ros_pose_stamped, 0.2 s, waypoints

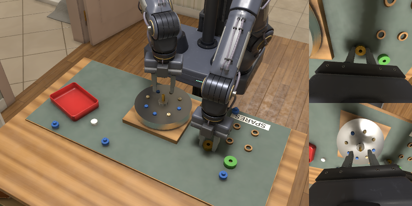R 458 41 126, 0 0 -100, -37 93 0, 44. L 519 230 25, 0 -1 -100, 0 100 -1, 31. Base. Camera 1171 414 822, -63 -36 -69, -49 87 -1
right_pose: {position: {x: 0.4577, y: 0.0408, z: 0.1260}, orientation: {x: -0.186, y: 0.983, z: -0.001, w: 0.001}}
right_gripper: {position: 0.0439}
left_pose: {position: {x: 0.5185, y: 0.2299, z: 0.0246}, orientation: {x: 0.001, y: 1.000, z: -0.003, w: 0.000}}
left_gripper: {position: 0.0309}
base: {forward: 0.0000, left: 0.0000, turn_left: 0.000}

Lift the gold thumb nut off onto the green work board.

right_pose: {position: {x: 0.4586, y: 0.0409, z: 0.1267}, orientation: {x: -0.181, y: 0.983, z: 0.001, w: -0.001}}
left_pose: {position: {x: 0.5183, y: 0.2302, z: 0.0241}, orientation: {x: -0.005, y: 1.000, z: -0.002, w: -0.001}}
left_gripper: {position: 0.0000}
base: {forward: -0.0002, left: 0.0000, turn_left: 0.000}
